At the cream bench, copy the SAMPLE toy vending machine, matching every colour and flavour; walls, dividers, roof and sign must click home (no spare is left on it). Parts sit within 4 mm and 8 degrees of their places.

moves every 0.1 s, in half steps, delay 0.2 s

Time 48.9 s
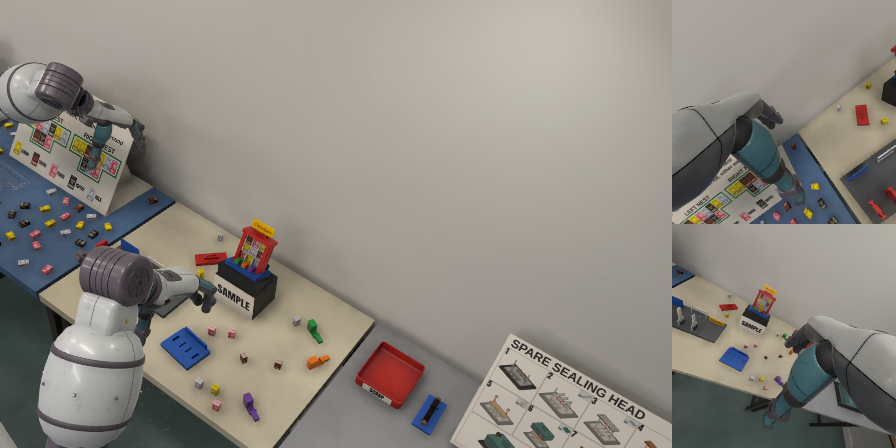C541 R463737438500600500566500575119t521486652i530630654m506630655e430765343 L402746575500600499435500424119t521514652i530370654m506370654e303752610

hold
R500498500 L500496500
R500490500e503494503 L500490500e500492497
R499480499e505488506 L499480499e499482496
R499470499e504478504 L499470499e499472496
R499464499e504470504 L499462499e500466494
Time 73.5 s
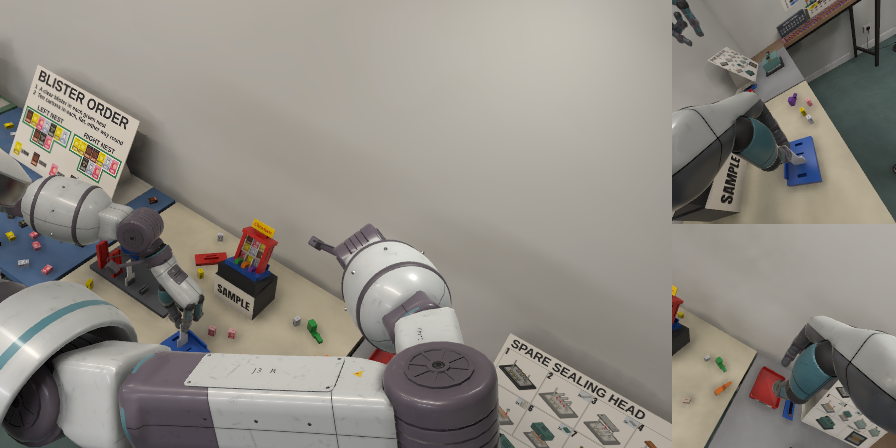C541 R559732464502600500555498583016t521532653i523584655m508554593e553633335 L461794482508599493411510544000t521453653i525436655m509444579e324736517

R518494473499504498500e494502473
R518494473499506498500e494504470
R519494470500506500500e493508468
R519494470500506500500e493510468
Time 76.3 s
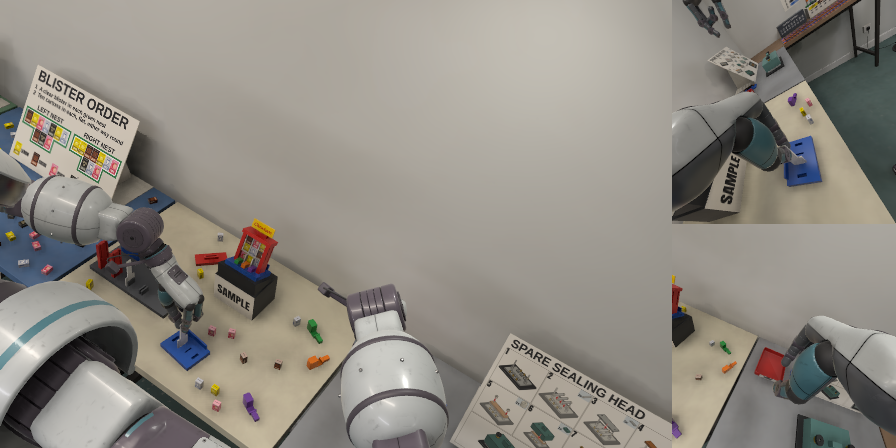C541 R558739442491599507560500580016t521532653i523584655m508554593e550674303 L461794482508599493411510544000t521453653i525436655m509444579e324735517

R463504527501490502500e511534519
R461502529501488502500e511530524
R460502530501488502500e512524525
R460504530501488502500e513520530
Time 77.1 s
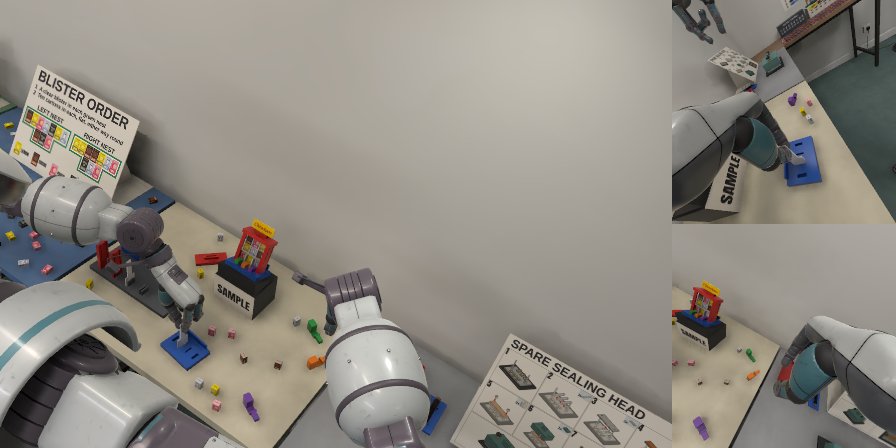C541 R542740454488599506545500589016t521532653i523584655m508554593e555686313 L461794482508599493411510544000t521453653i525436655m509444579e324736517

R463492527501488497500e512506535
R465494526501486497500e511506534
R466494525501486497500e511504534
R467492522501488497500e510504532
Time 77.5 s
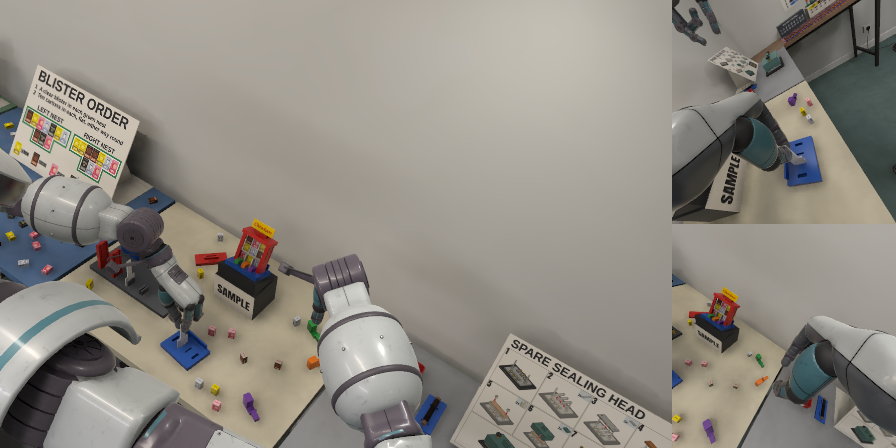C541 R534739460489599505537500593016t521532653i523584655m508554593e557688321 L461794482508599493411510544000t522453653i525436655m509444579e324735517

R469492521498490497500e511502531
R472490519499490496500e510496532
R474492518499488496500e509492530
R472494516499488496500e508496526
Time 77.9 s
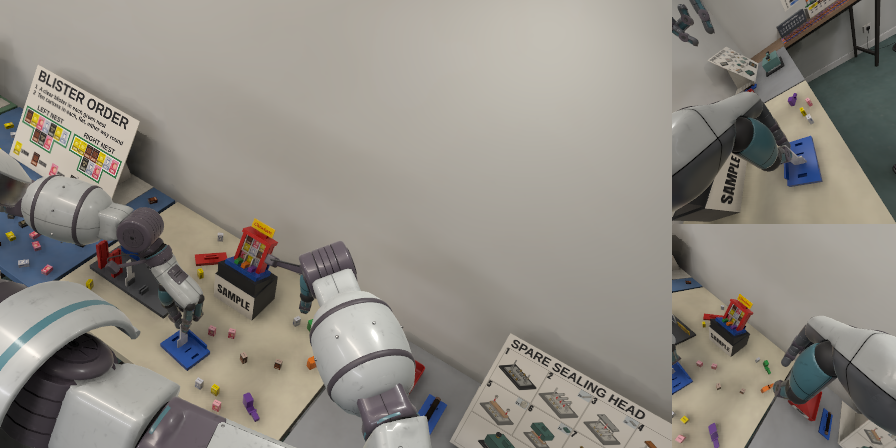C541 R527737464491600503529499596016t521532653i523584655m508554593e560688328 L461794482508599493411510544000t522453653i525436655m509444579e324735517

R477490516499490496500e506494527
R477494513498492497500e508494526
R479494512498492497500e507492524
R482494510498492497500e505494521
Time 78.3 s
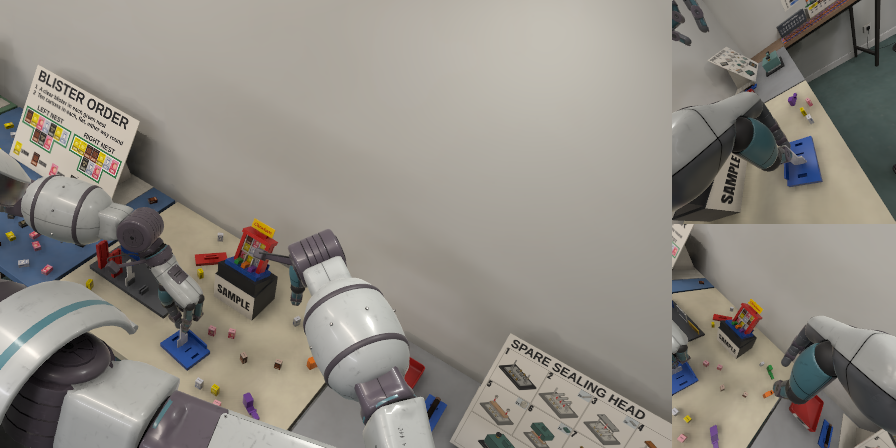C541 R522736468495600502521499598016t521532653i523584655m508554593e561687333 L461794482508599493411510544000t522453653i525436655m509444579e324735517

R485492510499494496500e505492518
R486496507499494496500e504492517
R487496506e505494514
R490492507499496498500e503492512
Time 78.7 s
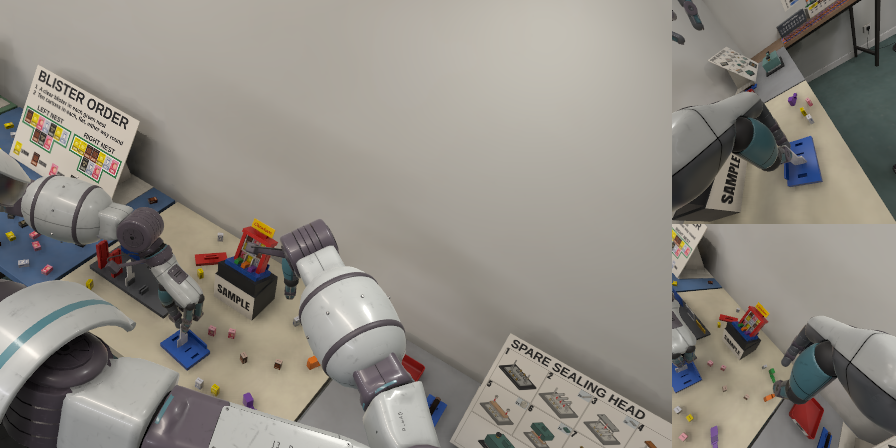C541 R519735470498600501516500599016t521532653i523584655m508554593e562685338 L461794482508599493411510544000t522453653i525436655m509444579e324735517

R491498504499496498500e502496511
R493494504501496497500e501494509
R494500502
R497500502500498500500
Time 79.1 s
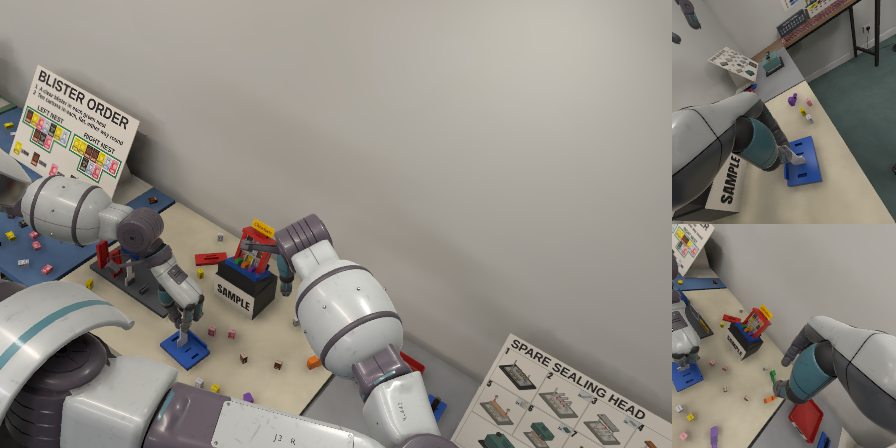C541 R517733471499600500513500599016t521532653i523584655m508554593e563684340 L461794482508599493411510544000t522453653i525436655m509444579e324735517

R498498501
hold
hold
Li503516494
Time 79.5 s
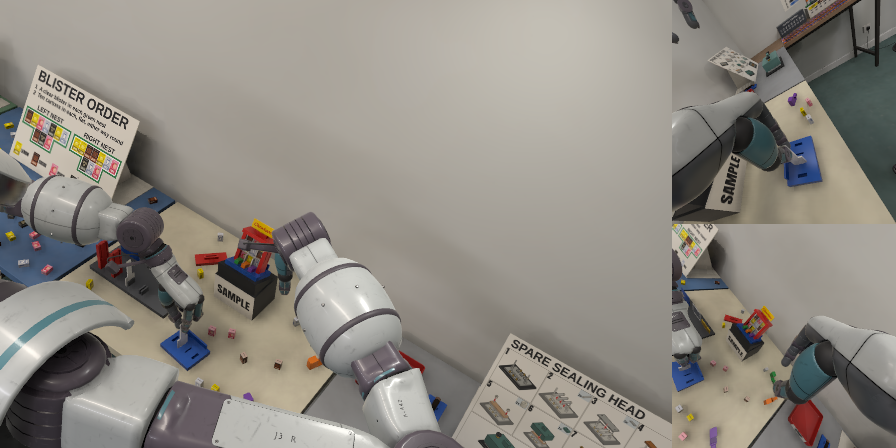C541 R516733471500600500512500599016t521532653i523584655m508554593e563684340 L461794482508599493411510544000t522453653i525435655m509444579e324735517

Rt500503500i500497500 Lt502492498i501508498
Rt500507499i500494499m500500499 Lt500501500i500501500
Rt500501500i500499500m500501500 Li500499500
Rt500502500i500498500m500501500
Rt501509498i501491498m500500497 Lt501500500i500499500
Rt500499500i500500501m500499500 Lt501501500i500499500
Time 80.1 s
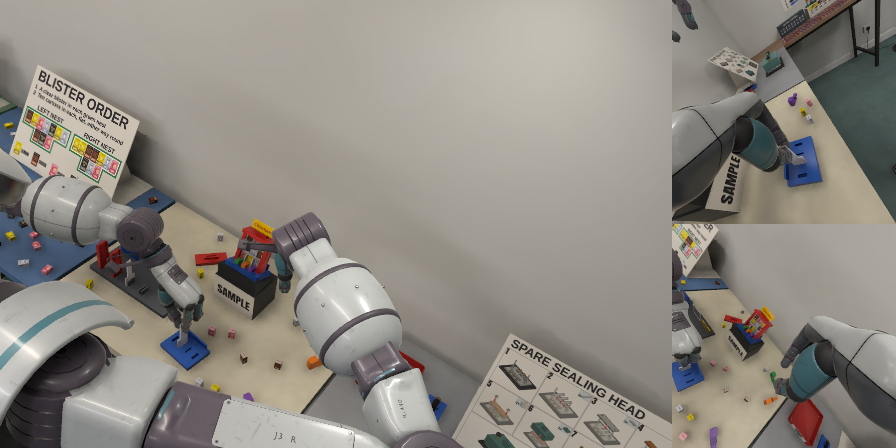C541 R516733471500600500512500599012t521536653i523581654m508555593e563684340 L461794482508599493411510544000t521455653i525434655m509444579e324735517

Lt501505499i499494499m500500501
Ri499506501m500500502 Lt500510500i498486499m500501506
Rt500498501 Lt500512500i498485499m500500507
Lt499511500i498488500m500503506
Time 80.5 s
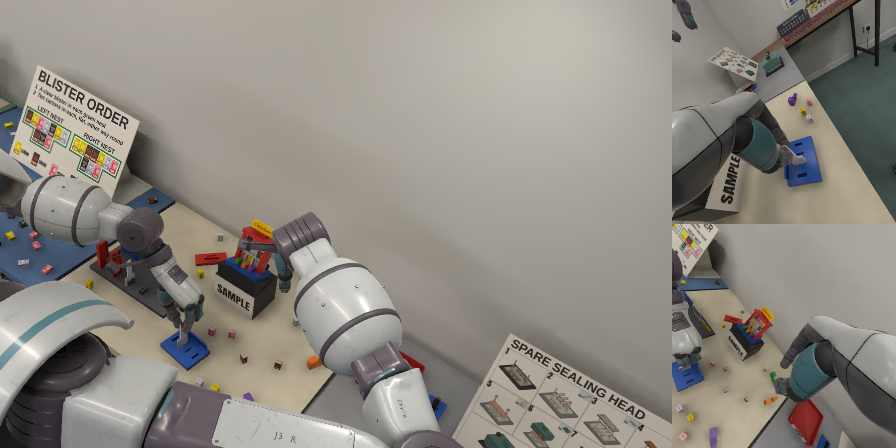C541 R516733471500600500512500599011t521536653i523580655m508554593e563684340 L461794482508599493411510544002t522459653i524428654m509445581e324735517

Lt500505500m500501506
Lt500501500m500500506
hold
Lm500500503
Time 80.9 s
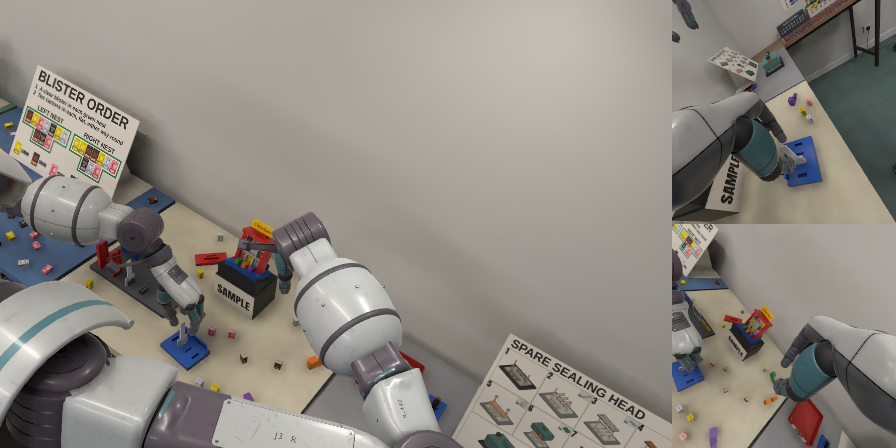C541 R516733471500600500512500599012t521535653i523581655m508554593e563684340 L461794482508599493411510544017t521468653i523416654m509446590e324735517

Lm500500502
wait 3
L500490500
L500476500
R492504506500498500500 L498454504
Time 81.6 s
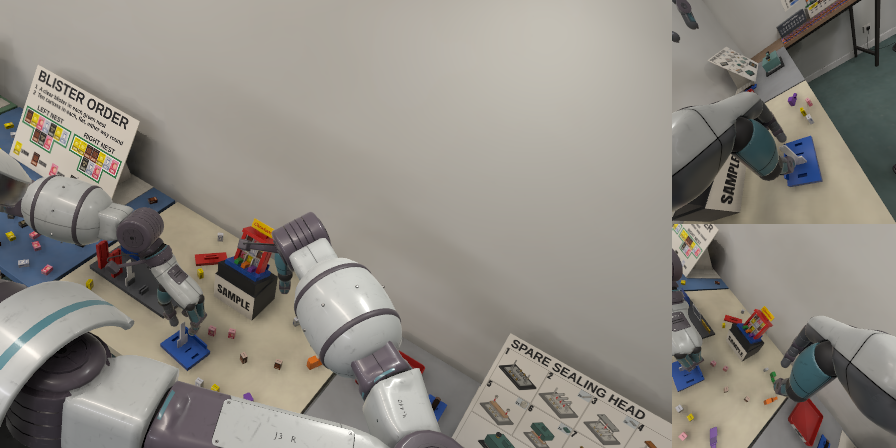C541 R516733471500600500512500599012t521535653i523581655m508554593e563684340 L461794482508599493411510544016t522468653i523416654m509446593e324735517

R479510512500494500500 L493436507
R456522525500488500500 L484424523501498502500
R434534538502482499500 L470424545
R413546550503478501500e505528582 L454430567501496502500
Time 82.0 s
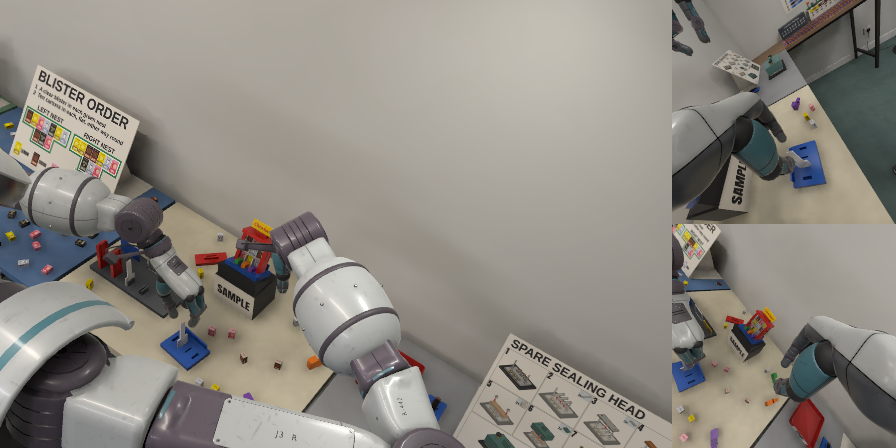C541 R513735473500600500509500600012t521535653i523581655m508554593e563686345 L461783483508599494411510544016t522468653i523416654m509446593e322730519

R401550557503474501500e502532595 L440440586501496502500
R393552560503472501500e497538603 L434442595501494504500
R392554559504472502500e490544606 L432446599501494504500
R395554559504472502500e484544605 L433444601502494503500
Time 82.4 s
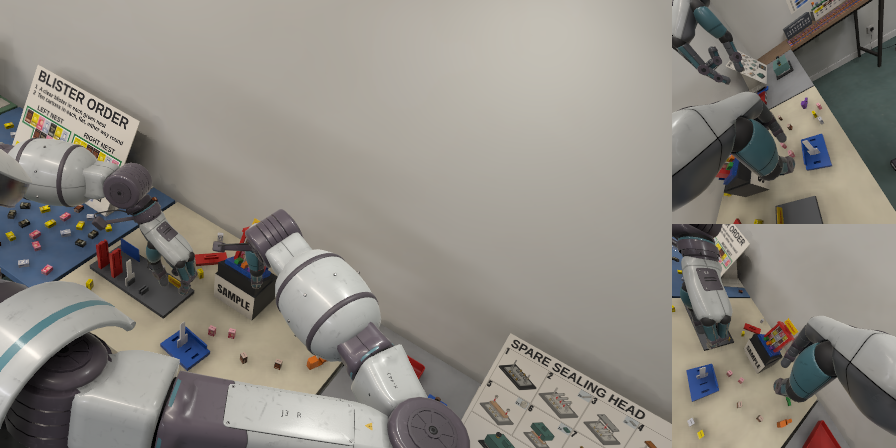C541 R494744483499600502492498600012t521535653i523581655m508554593e564693365 L450769498507600495409508541016t522468653i523416654m509446593e310718520

R395554559504472502500e479546604 L432444599502494503500
R395554559504472502500e471546604 L432444599501494504500
R395552559504472502500e466546600 L432446599501494504500
R395554559504472502500e461544599 L432446599502494503500
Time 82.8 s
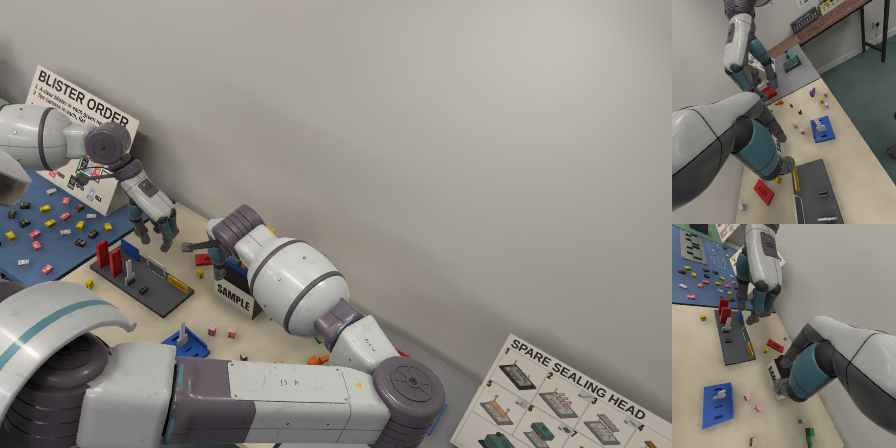C541 R472756496498600503471496596012t521535653i523581655m508554593e559702387 L435756519505600497407506537016t522468653i523416654m509446593e298707517

R396552561505472504500e455542598 L432444599503496505500
R396552561505472504500e449540595 L432444599503496505500
R396554561503472505500e443538594 L433444601502494506500
R398554560502472503500e439534592 L436450594501494504500
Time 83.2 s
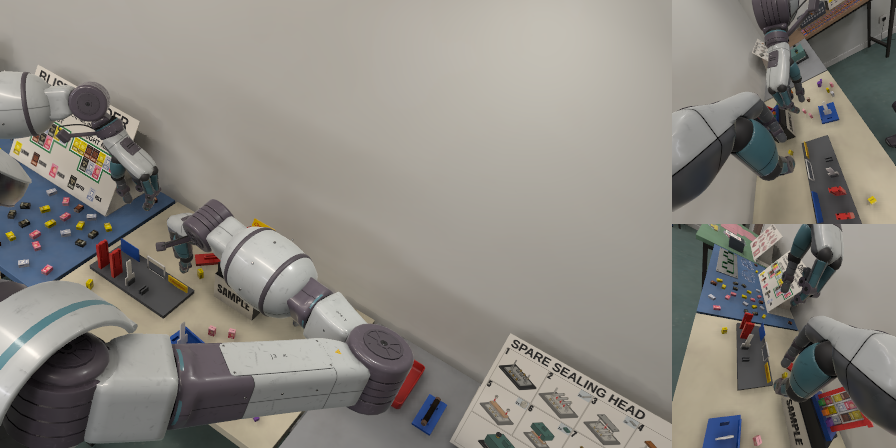C541 R449767508495600504452494588012t521535653i523581655m508554593e549710409 L420745540503600498406503534016t522468653i523416654m509446593e290699515

R399556558502474503500e434532588 L442460585502494503500
R412550552504478502500e440528575 L456472566502496503500
R430542543504482502500e449522556 L470486545502498503500
R455536526502488503500e465520534 L486502522
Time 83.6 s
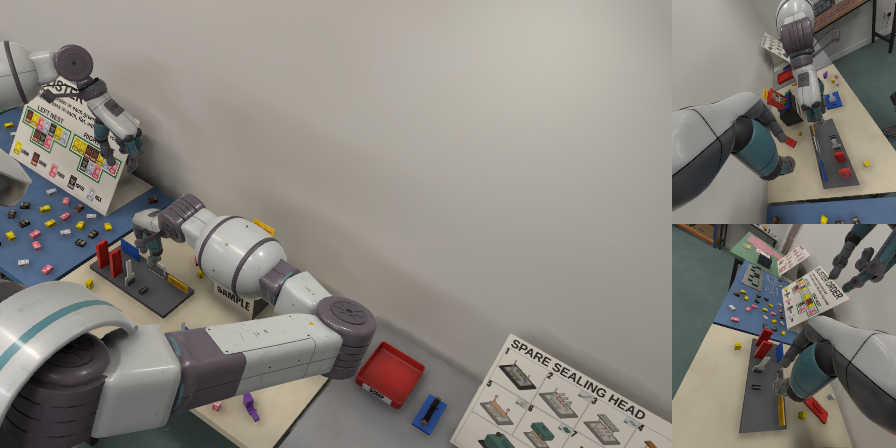C541 R427778520492600504436492577012t521535653i523581655m508554593e536716428 L407735559501600499405501530016t522468653i523416654m509446593e288695514

R479524512502494503500 L496502508
R495512503 L500502500
R503506501
L502502499
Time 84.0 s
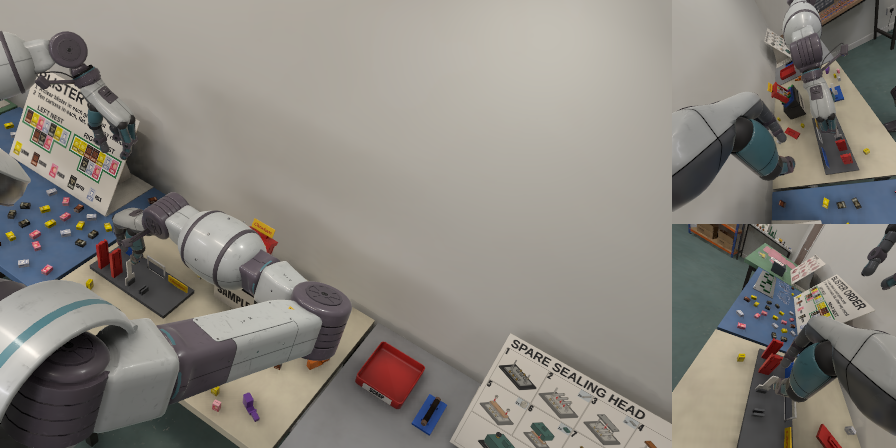C541 R418785525491599504430490571012t521535653i523581655m508554593e530719433 L404734564500600500404500529016t522468653i523416654m509446593e288695514

hold
hold
R500500500
hold
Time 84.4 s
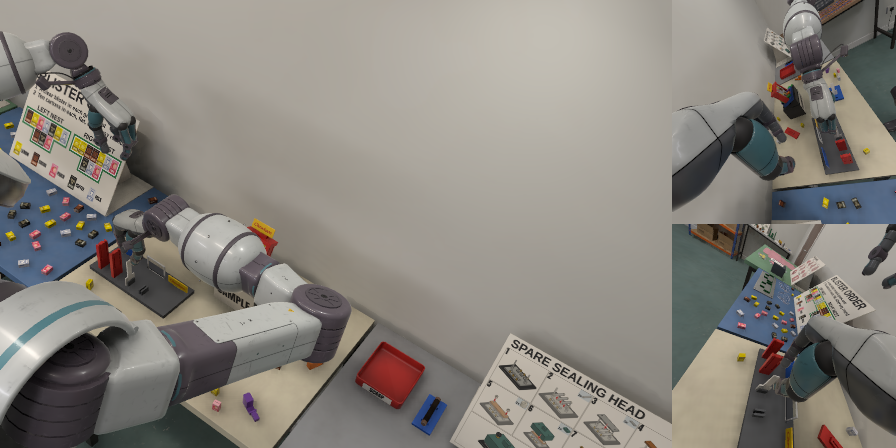C541 R419785525490599505431490571012t521535653i523581655m508554593e530720432 L404735563500600500404500529016t522468653i523416654m509446593e288695514

hold
R500502500t500503500i500499500
R497506499502498499500t500506500i500496500
R496512498
R496516498503500501500t500505500i501496500
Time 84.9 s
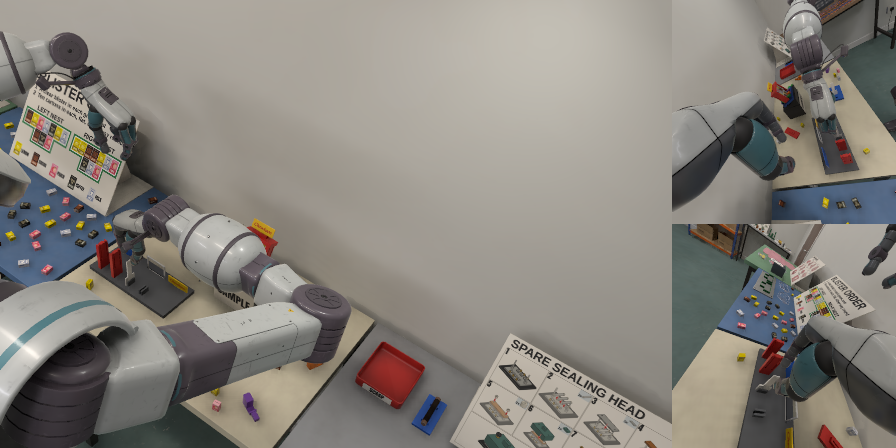C541 R419786525491599505430490571009t521538653i523580655m508554593e530720432 L404735563500600500404500529016t522468653i523416654m509446593e288695514

R499522498t500505500i501495500
R502524499502500499500t500505500
R500518500t500505500i500496500
R500512500t500505500i500496500
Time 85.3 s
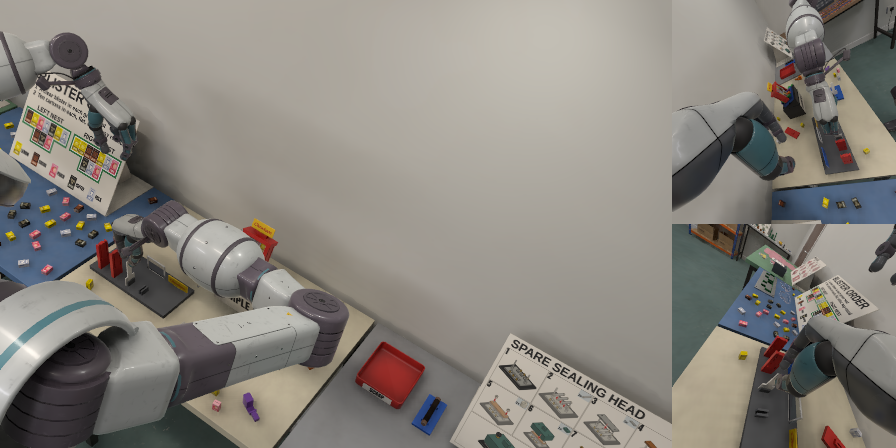C541 R418790525491599506430489571000t522544653i524574655m508554593e530723431 L404735563500600500404500529016t522468653i523416654m509446593e288695514

Rt499505500i500496500
Rt500505500i501495500
Ri501495500
Rt501506498i501494498m500500499
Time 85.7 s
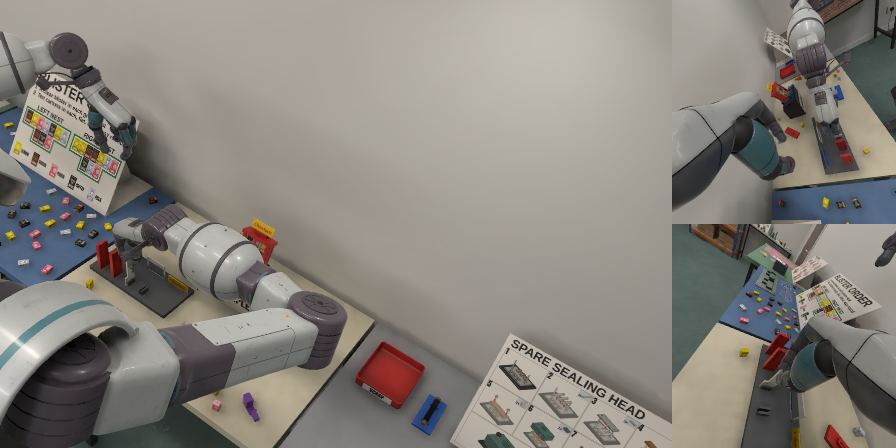C541 R418791525491599507430489571000t521549654i524570655m508554593e529724431 L404735563500600500404500529016t522468653i523416654m509446593e288695514

Rt501512495i502488495m500499496 L500500500
Rt502518493i503484493
Rt502517493m500500496
Rt502517494i503484494m500500496
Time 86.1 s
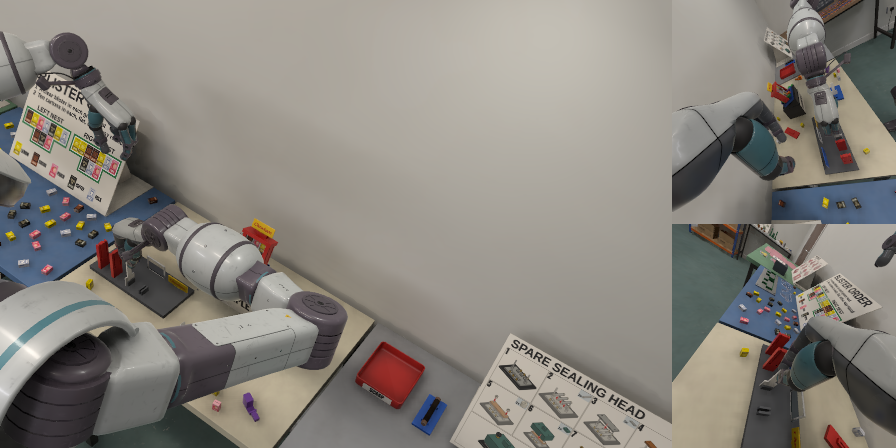C541 R418791525491599507430489571000t521551653i525568655m508554590e529724431 L404735563500600500404500529016t522468653i523416654m509446593e288695514

Rm500500496
R500494500m500500496
R500486500
R500466500m500500496
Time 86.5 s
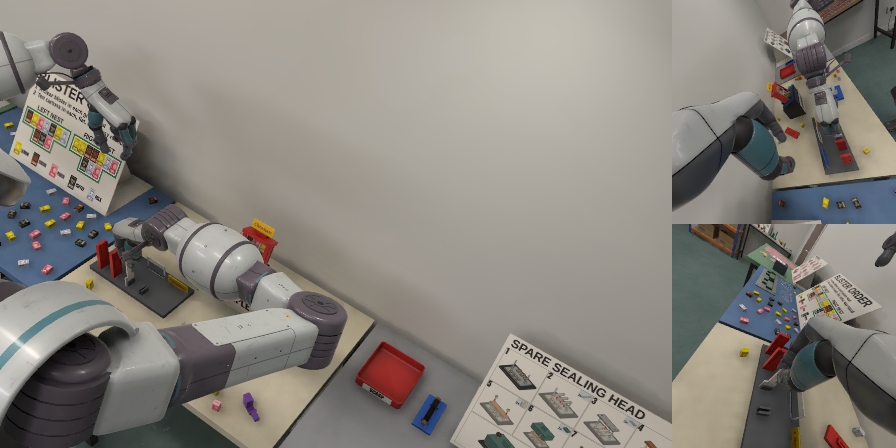C541 R418791525491599507430489571000t522551653i526568655m508554585e529724431 L404735563500600500404500529016t522468653i523416654m509446593e288695514

R502450499
R517438496m500500496e522462497
R535442488498502501500e534458482
R567458481499504503500t502516494m500501498e548464457
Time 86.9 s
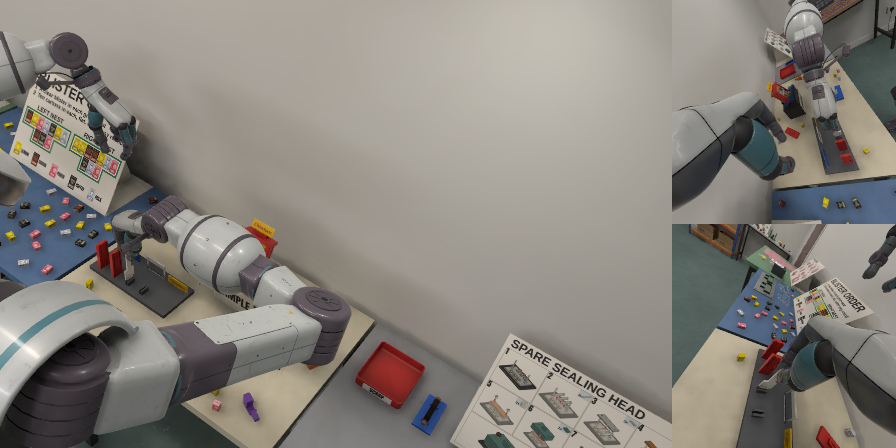C541 R420782524491599507430489571000t522551653i526568655m509554581e532719431 L404735563500600500404500529016t522468653i523416654m509446593e288695514

R592478472499504503500e559472434
R615494466501504502500e562478417
R622498463501504502500e560476406
R624502459499506503500e556476401
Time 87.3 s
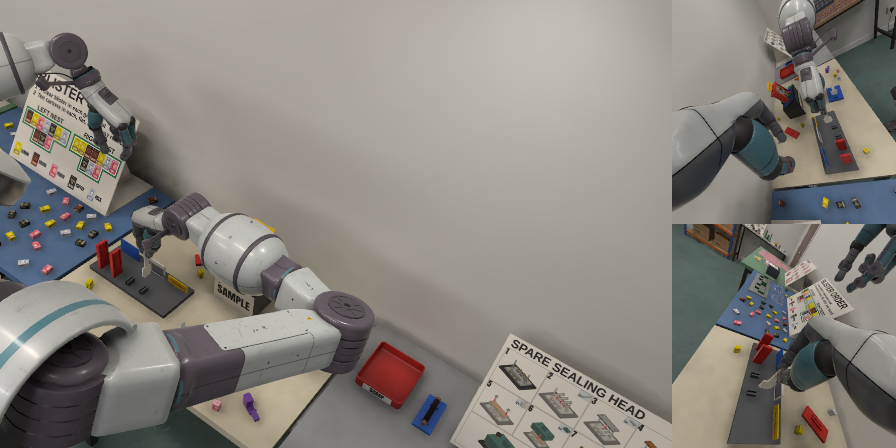C541 R437776519490599508432488573000t522551653i526568655m509555579e543712419 L404735563500600500404500529016t522468653i523416654m509446593e288695514

R621504457498506501500e549478401
R618506449498506501500e545480399
R609504443501504502500e539478397
R585506430501504502500t503516494m500501500e533482398
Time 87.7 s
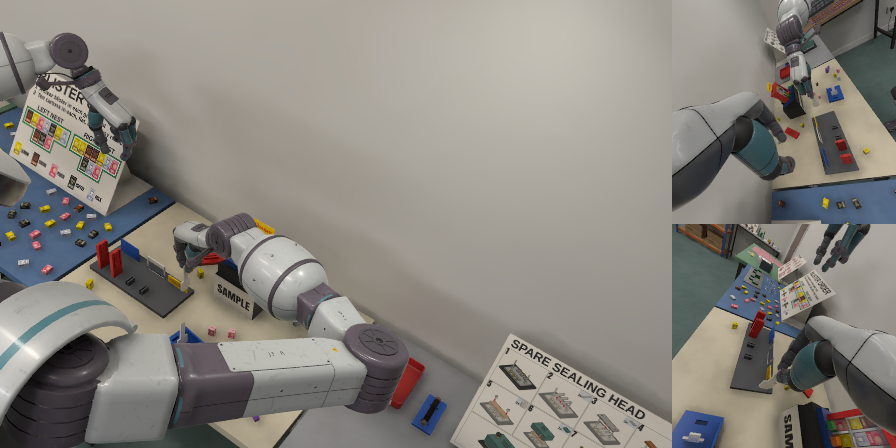C541 R463776510489599509436486575000t522551653i526568655m509555579e555708397 L404735563500600500404500529016t522468653i523416654m509446593e288695514

R554504420500506500500
R508506408498506501500
R474506404498504501500
R457514411498504501500
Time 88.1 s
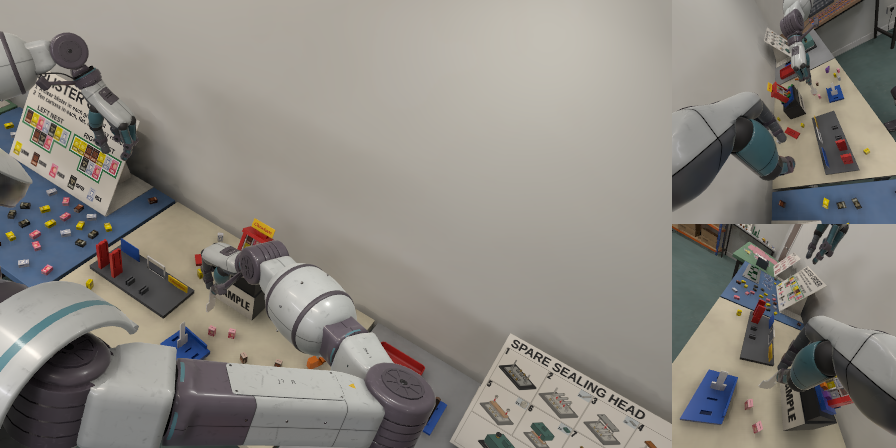C541 R475777493488599510439485578000t522551653i526568655m508556579e560705376 L404735563500600500404500529016t522468653i523416654m509446593e288695514

R455526427
R466536450501502502500
R481540472e494518485
R494536487498500501500
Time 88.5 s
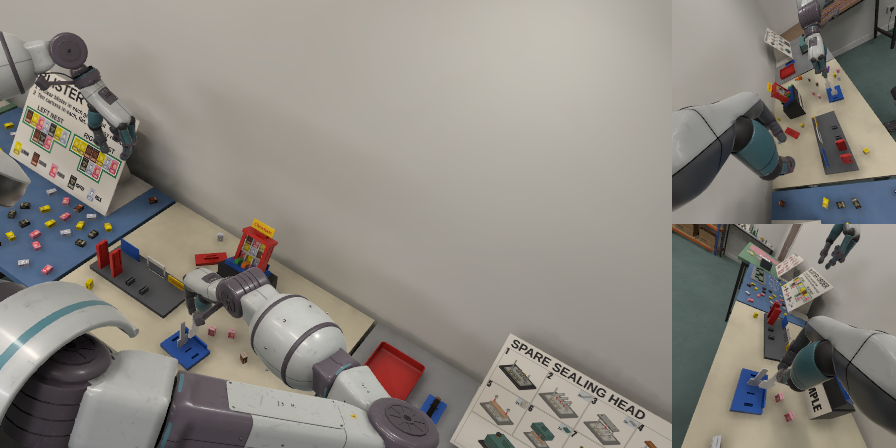C541 R467782478488599511441484579000t522551653i526568655m508556579e560710365 L404735563500600500404500529016t522468653i523416654m509446593e288695514

R499526498
R500516500
R500506500
Rt504517494
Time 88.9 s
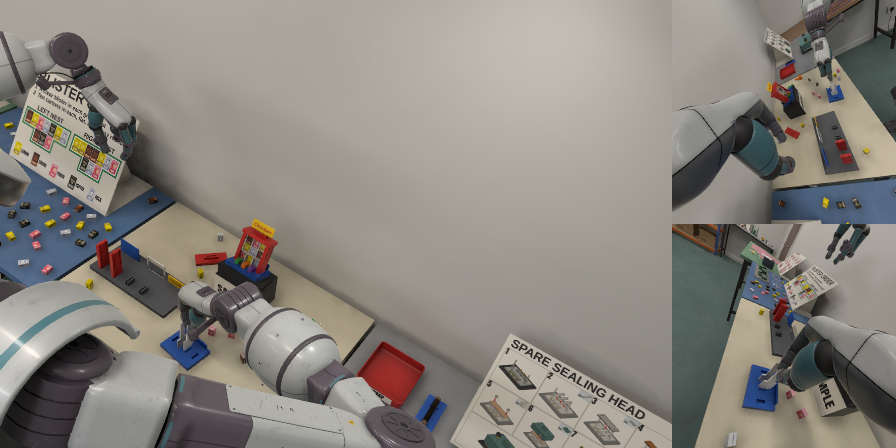C541 R466788476488599510441485579000t522551653i526568655m508556579e559712365 L404735563500600500404500529016t522468653i523416654m509446593e288695514

hold
hold
hold
hold
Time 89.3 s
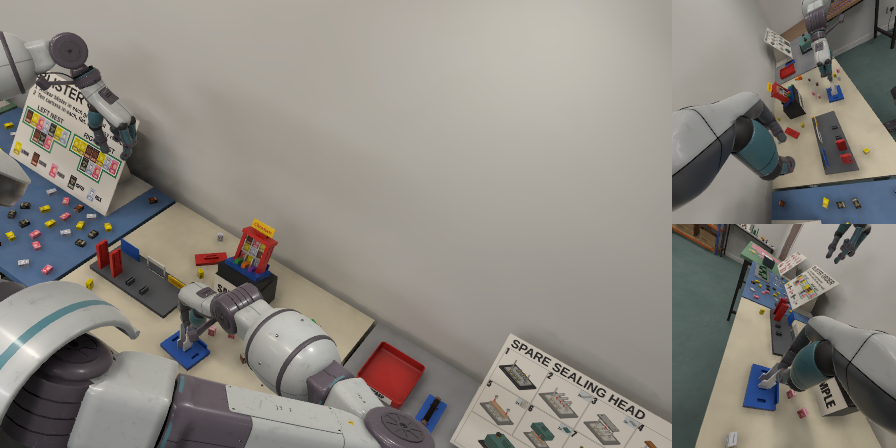C541 R466788476488599510441485579000t523551653i527569655m508556579e559712365 L404735563500600500404500529016t522468653i523416654m509446593e288695514

R500500500502502499500
R500502500
R500504500504502499500
R501506502504502499500
R500506500
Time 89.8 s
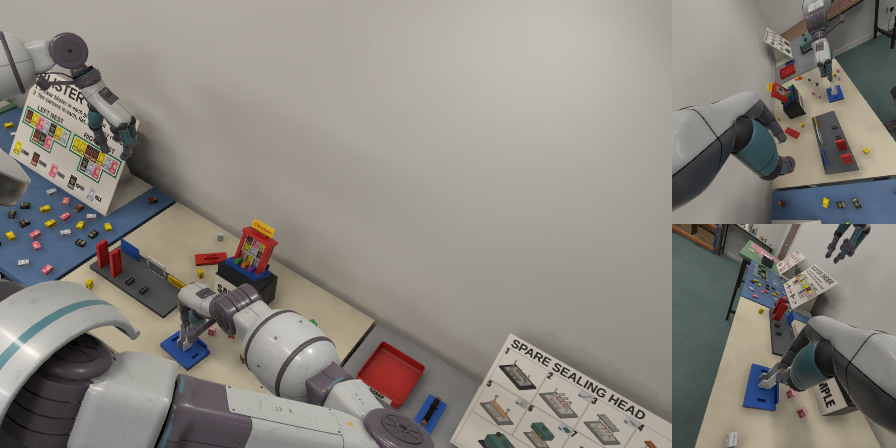C541 R466788476488599512442484580000t523551653i527569655m508556579e559713364 L404735563500600500404500529016t522468653i523416654m509446593e288695514

R500504500
hold
R500502500
hold
hold
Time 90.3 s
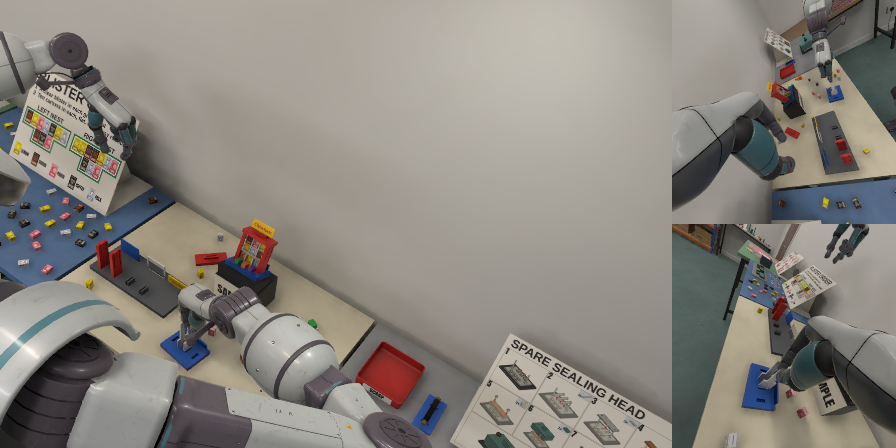C541 R466789477489599513442483580000t523551653i527569655m508556579e559714364 L404735563500600500404500529016t522468653i523416654m509446593e288695514

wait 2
R499500498
hold
R501500497500502500500
R502502499
R502504499
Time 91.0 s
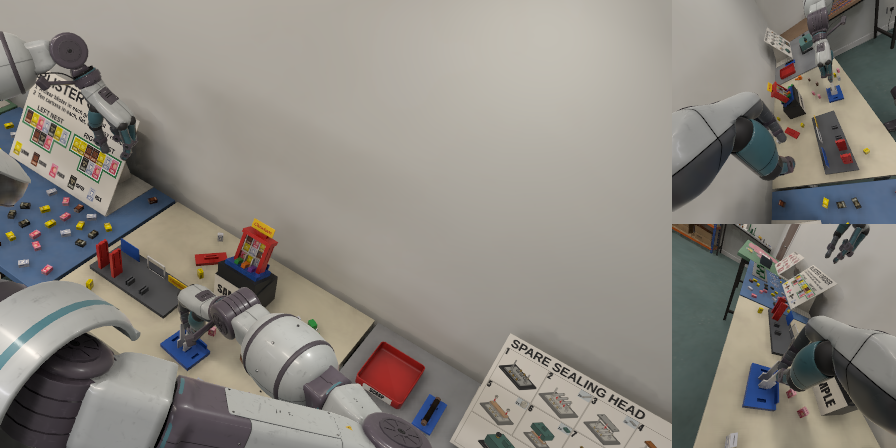C541 R466789476489599513443483580000t523551653i527569655m508556579e559714363 L404735563500600500404500529016t522468653i523416654m509446593e288695514

R500506500
R500506500
R500504500t505516494
R500504500
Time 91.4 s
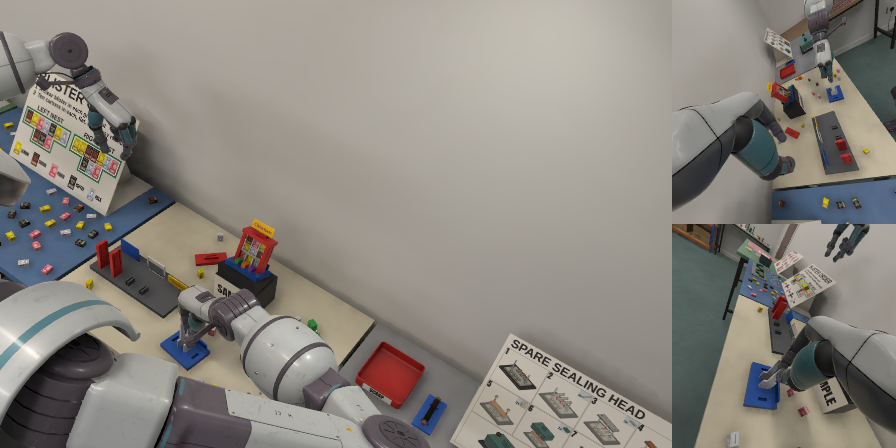C541 R466790476489599513443483580000t523551653i527569655m508556579e558714363 L404735563500600500404500529016t522468653i523416654m509446593e288695514

hold
hold
hold
R502500499t502508497i500491497
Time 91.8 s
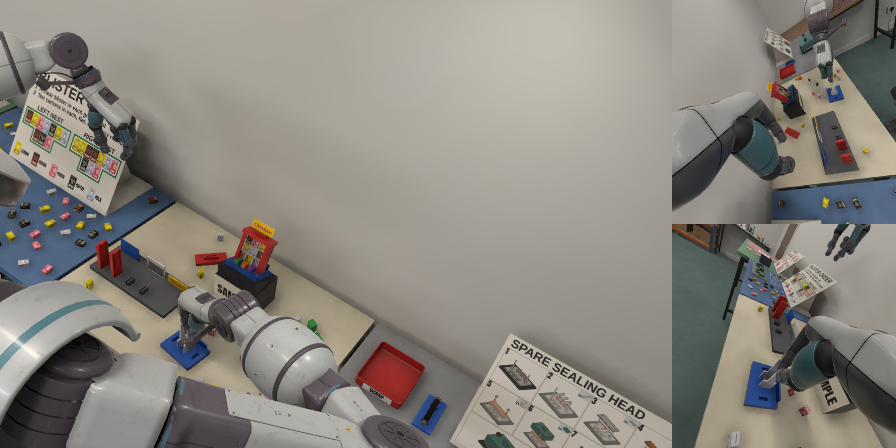C541 R466791476489599513443483580000t523551653i527568655m508556579e558715363 L404735563500600500404500529016t522468653i523416654m509446593e288695514

R503500498t499500500i500499500
R505500497t500499500i500501500
R505500497
R503500498t501500500i500501500
R502500499t501499500i500501500
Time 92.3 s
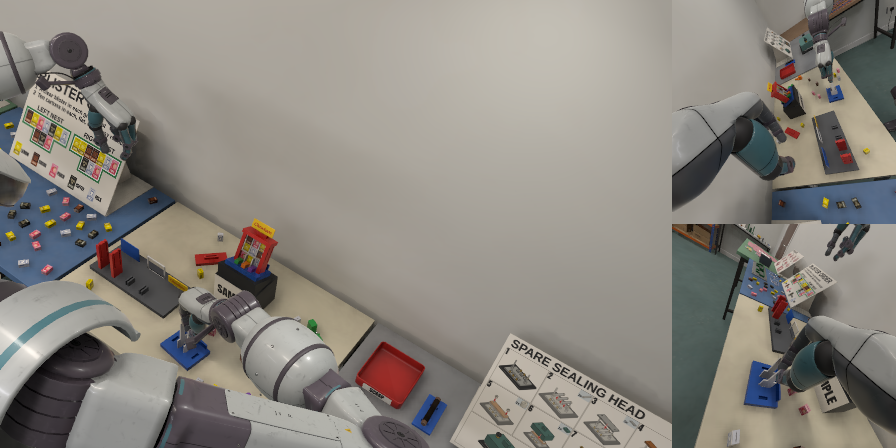C541 R467791476489599513443483580000t522549653i526570655m508556579e559714362 L404735563500600500404500529016t522468653i523416654m509446593e288695514

Rt501495500i500505500m500500501
R500498500t500492499i499506499m500499506
R500490500t499494500i498505500m500498509
R501484497m500498509
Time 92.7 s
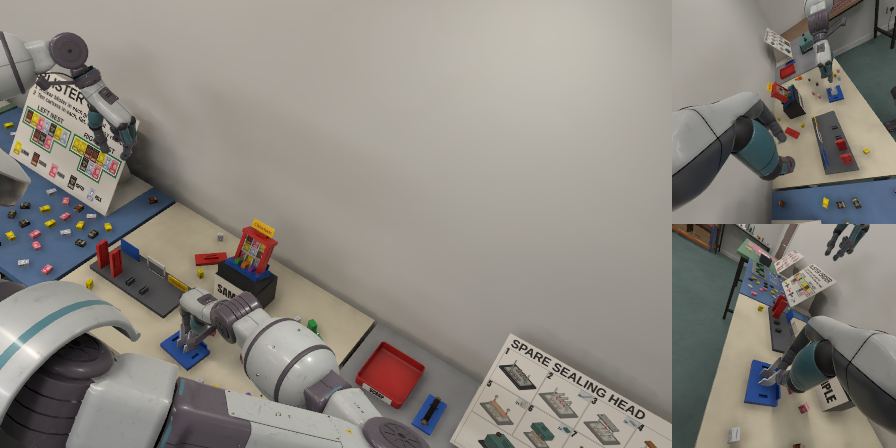C541 R467791475489599513443483580000t523547653i526573655m508556579e559714362 L404735563500600500404500529016t522468653i523416654m509446593e288695514

R506482491t499499500i499500500m500500507
R509484484i499498500m500500503
R510490483m500500503
R508496487m500500502
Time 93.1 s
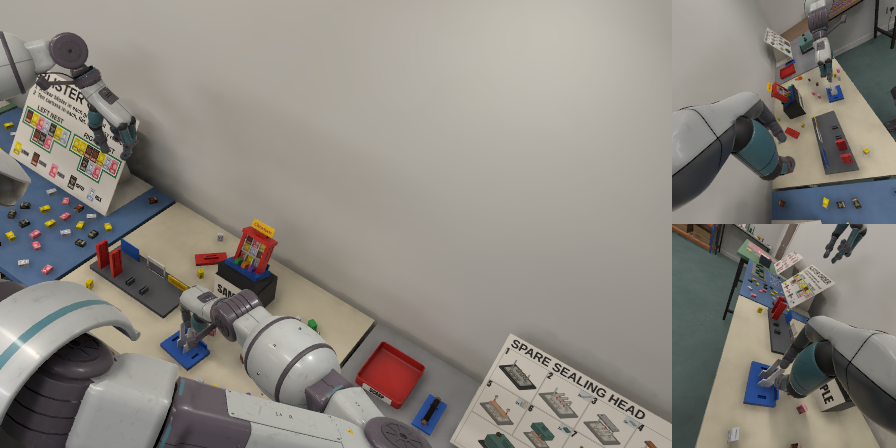C541 R468788474489599513443483580003t522542653i524577655m509554590e559712360 L404735563500600500404500529016t522468653i523416654m509446593e288695514

Ri500499500
R502500499m500501501
hold
hold
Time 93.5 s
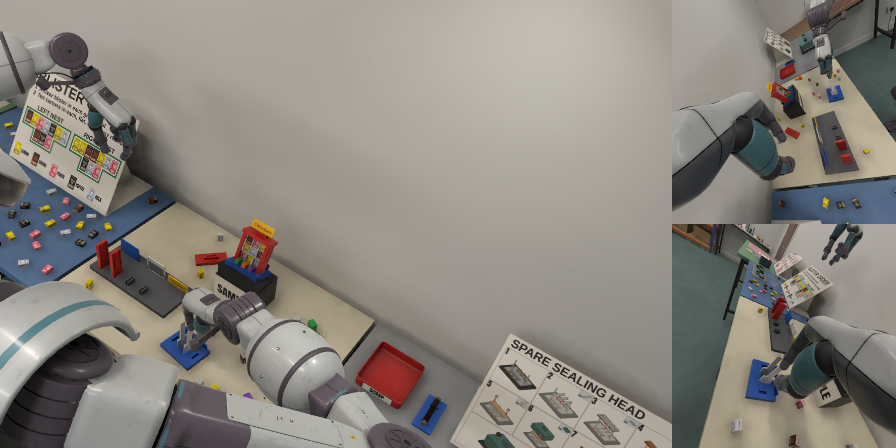C541 R469787472489599513443483580002t522542653i524575655m509554592e560711358 L404735563500600500404500529016t522468653i523416654m509446593e288695514

hold
R497500502
R495502506
R494504509
R494506509
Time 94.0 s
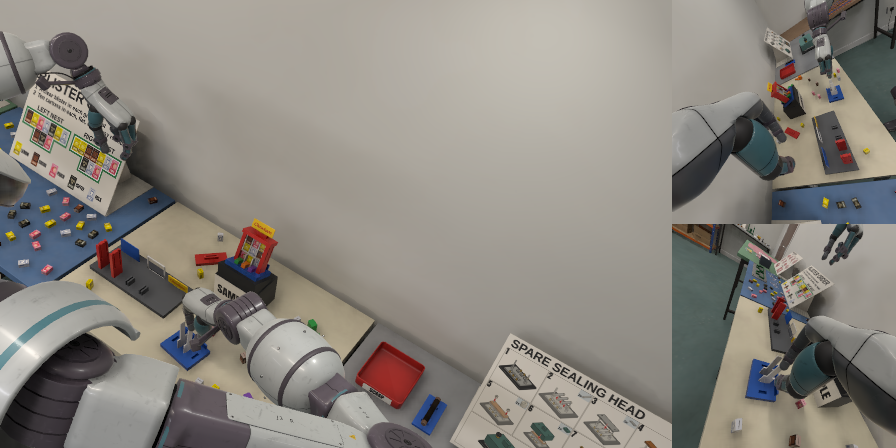C541 R469787472489599513443483580002t522542653i524575655m509554593e560711358 L404734563500600500404500529016t522468653i523416654m509446593e288695514

R496506505
R498506501
R496506498
R493506497
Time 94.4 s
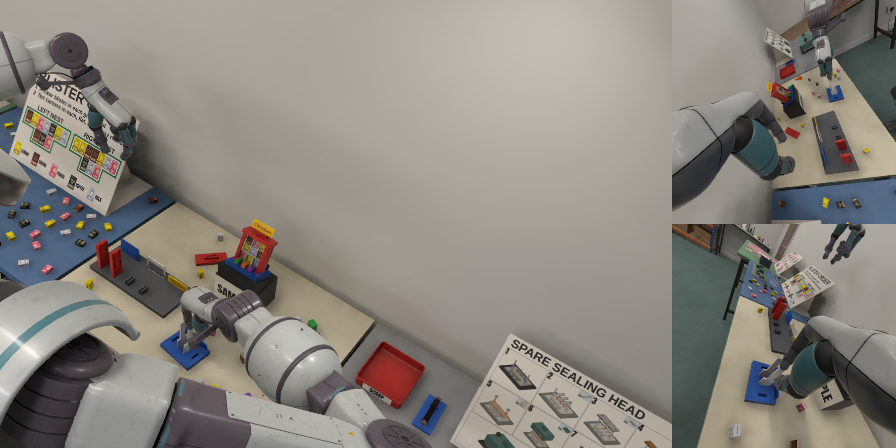C541 R468788474489599513443483580002t522542653i524575655m509554593e559712360 L404735563500600500404500529016t522468653i523416654m509446593e288695514

R494506499
R498508501
hold
hold
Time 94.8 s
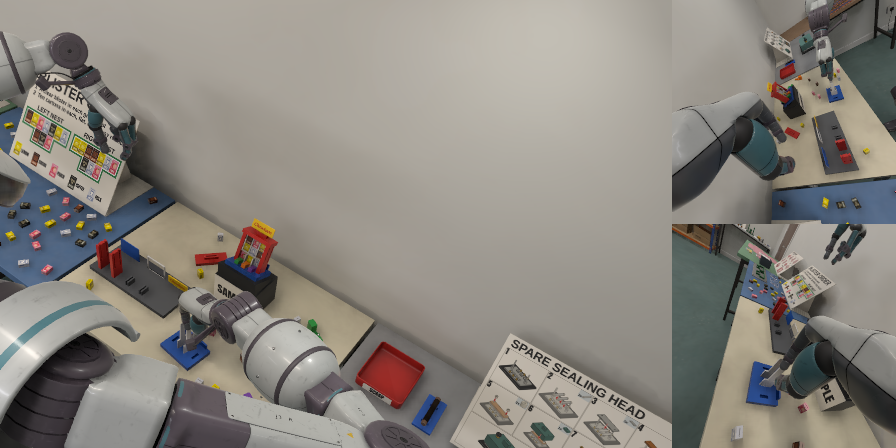C541 R467788473488598513443483580002t522542653i524575655m509554593e559713360 L404735563500600500404500529016t522468653i523416654m509446593e288695514

hold
R502502499t499496500i499505500 L491498511
R500496500499498498500t500492500i499510500 L475496524
R495482506499494498500t499490500i498514499 L453492544
R484468516499486498500t500489500i498514499 L437490560500498500500
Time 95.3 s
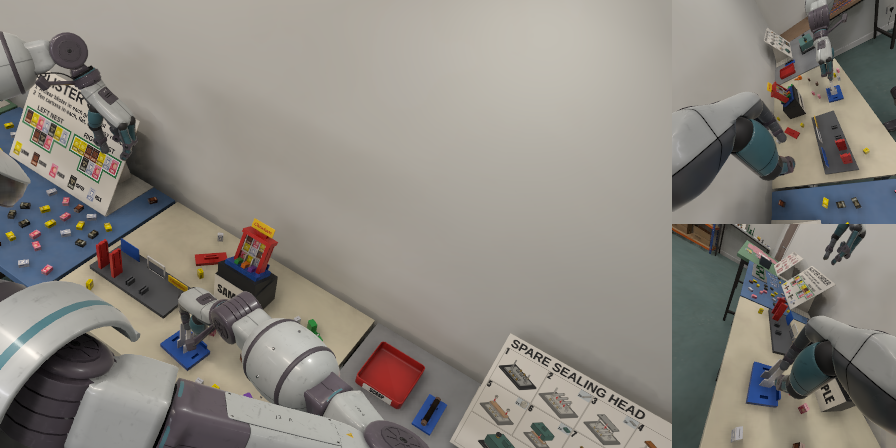C541 R467788473488598513443483580005t522540653i524576655m509555593e559713360 L403734565500600500404500529016t522468653i523416654m509446593e288695514

R468462534499470498500t500489500i499510500 L428492568
R449462554498454497500t500489500i499507500 L432498563e492490496
R437466571495440496500t500493500 L450506548e493490497
R427470581494430494500i500502500 L471510532
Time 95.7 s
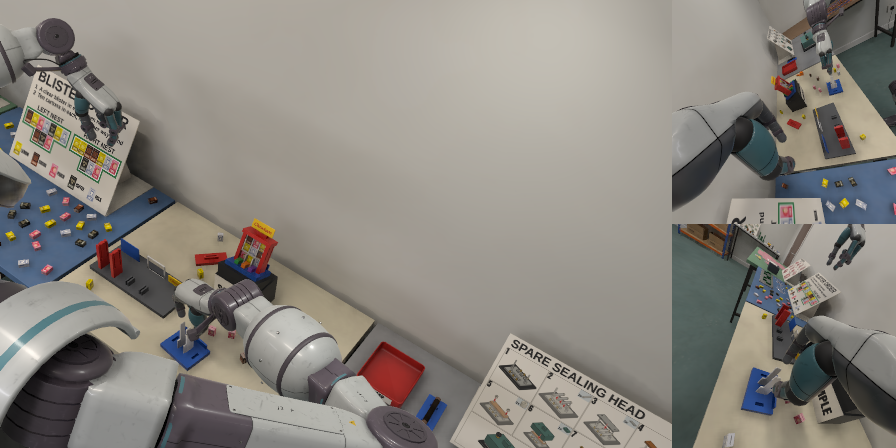C541 R462782478488599511431484570026t521527653i522592654m509555593e560707374 L389733576500600500404500528016t522468653i523416654m509446593e285693513

R419472584497424495500 L486510515
R415470584498422494500 L494504506
R415480582498424494500e414510672
R416492579498428494500e398508663
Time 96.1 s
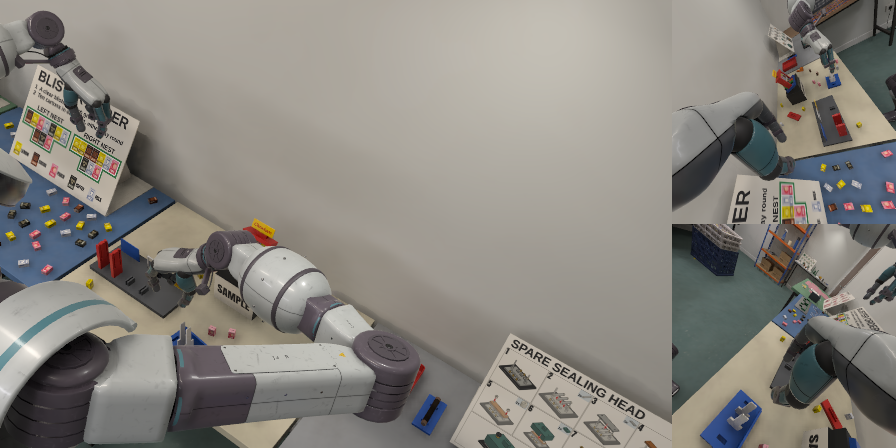C541 R447776494489599503404488527033t521522653i522595654m509555593e550706410 L383734582500600500404500529016t522468653i523416654m509446593e285693513

R420504578499430496500e386510652
R421514576501428494500e373510644
R422524574501430494500e360508636
R422524574503432493500e350500624
